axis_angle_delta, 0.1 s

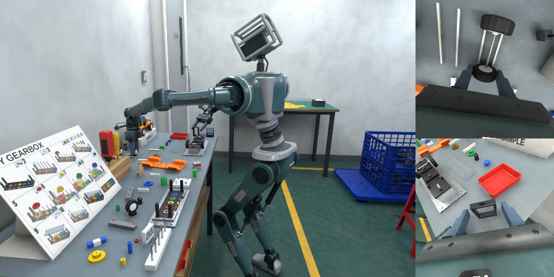R 558 -127 853, 4 81 -59, 100 -6 0, 71. L 564 401 831, 0 0 -100, 51 -86 0, 50. Base. Camera -613 1260 1298, 59 -76 -27, -79 -61 -1

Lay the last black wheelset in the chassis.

right position: 0.0 0.0 0.1; rotation: -0.96 0.06 -0.28 0.1; gripper: 7.2
left position: 0.0 0.0 0.0; rotation: 0.18 -0.26 0.95 0.1; gripper: 4.1
base: 0.0 0.0 0.0
